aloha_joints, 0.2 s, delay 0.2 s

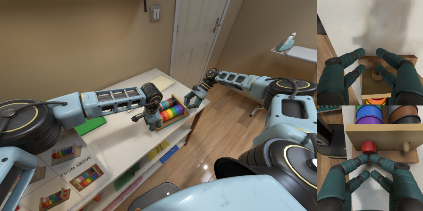R joints 91 73 -111 72 -42 79 162, 455 -386 821, -5 64 -76, 100 8 0, 1, tips 18 -10 129, 19 6 129, -19 8 129, -19 -8 129. L joints 97 -10 -105 75 -84 76 89, 417 -130 833, 7 0 -100, 99 8 7, 19, tips 19 18 131, 19 -17 131, -19 -17 131, -19 18 132. Torso joints 611. Base. Camera 126 -36 1310, 62 -28 -74, -41 -91 0
[1.685, -0.172, -1.835, 1.313, -1.462, 1.321, 1.548, 0.17, 0.019, 0.018, 0.131, 0.019, -0.017, 0.131, -0.019, -0.017, 0.131, -0.019, 0.018, 0.132, 1.582, 1.265, -1.943, 1.257, -0.739, 1.379, 2.835, 0.01, 0.018, -0.010, 0.129, 0.019, 0.006, 0.129, -0.019, 0.008, 0.129, -0.019, -0.008, 0.129, 0.611, 0.000, 0.000, 0.000]

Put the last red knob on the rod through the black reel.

[1.687, -0.164, -1.836, 1.325, -1.462, 1.321, 1.550, 0.16, 0.019, 0.018, 0.131, 0.019, -0.017, 0.131, -0.019, -0.017, 0.131, -0.019, 0.018, 0.131, 1.581, 1.265, -1.942, 1.258, -0.740, 1.377, 2.836, 0.27, 0.019, -0.024, 0.131, 0.019, 0.022, 0.131, -0.019, 0.023, 0.131, -0.019, -0.023, 0.131, 0.611, 0.000, 0.000, -0.001]
